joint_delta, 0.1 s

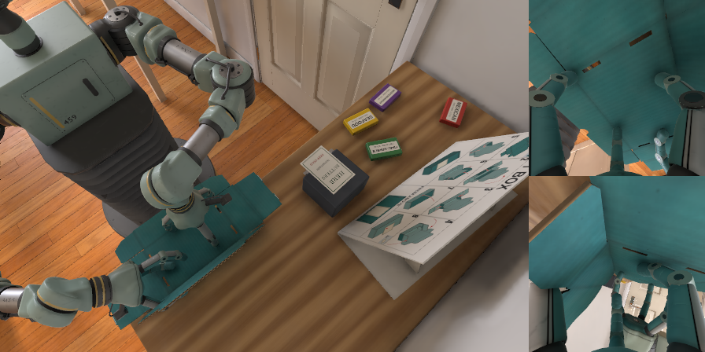R joints 68 37 -58 92 -105 72 48, 594 -61 35, 24 75 -61, -93 36 8, 69, tips 0 -45 146, 29 24 145, -39 22 147. L joints 92 18 -85 88 -128 117 30, 525 48 18, 2 -1 -100, 100 -1 2, 121, tips 0 67 147, 61 -34 147, -60 -34 146. Torso joints 203. Base. Camera 854 57 804, -37 23 -90, 65 76 -7

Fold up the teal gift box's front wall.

R482500502505499487505512t500503500i525500502m500500500 L521557514612507458417483t500494500i489504500m511506500 B500500500
